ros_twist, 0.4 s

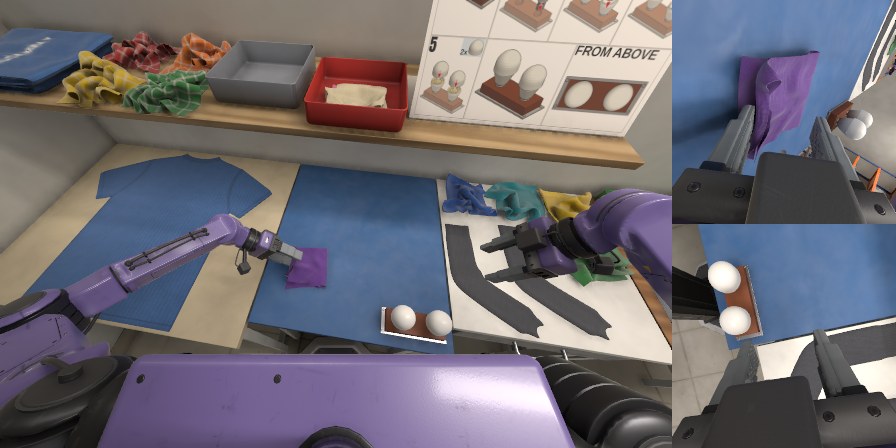R 311 -335 245, 8 41 -91, 98 -20 0, 60. L 407 137 49, -11 -77 -63, -8 -62 78, 60. Base. Head 0 57. Camera 120 1 696, 54 0 -84, 0 -100 0

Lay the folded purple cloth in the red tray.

right_twist: {linear: {x: 0.000, y: 0.000, z: 0.000}, angular: {x: 0.00, y: 0.00, z: 0.00}}
right_gripper: {position: 0.060}
left_twist: {linear: {x: 0.006, y: 0.054, z: 0.012}, angular: {x: 0.48, y: -0.06, z: 0.00}}
left_gripper: {position: 0.060}
cmd_vel: {linear: {x: 0.000, y: 0.000}, angular: {z: 0.000}}
head: {pan: 0.00, tilt: 0.00}
